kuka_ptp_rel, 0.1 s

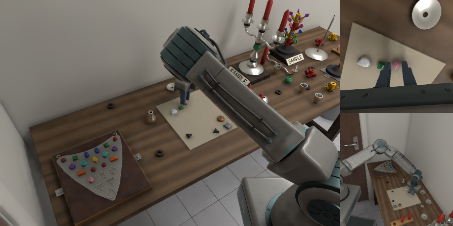R joints 40 67 -49 83 57 56 108, 280 -551 29, 1 1 -100, -53 -85 -1, 22. Torso joints 518. Base. Camera 381 229 746, -4 -70 -71, -100 3 2

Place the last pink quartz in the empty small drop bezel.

PTP_REL {A1 0.15, A2 0.25, A3 0.15, A4 -0.32, A5 0.04, A6 -0.05, A7 -0.09}
